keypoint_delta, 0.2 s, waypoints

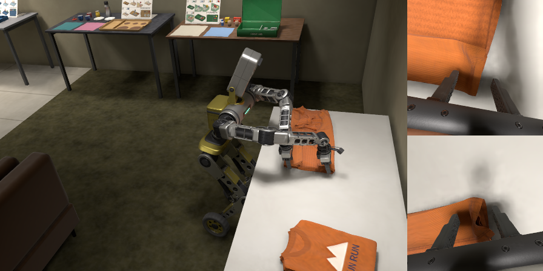R 576 1316 1509, 30 95 5, -30 14 -94, 60. L 376 1317 1567, 22 97 7, -30 13 -94, 61. Base. Camera 2133, -5 57 82, 100 9 0

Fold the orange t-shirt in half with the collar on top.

R497485491498501496498499496 L496485493503499495504501495 B500500500
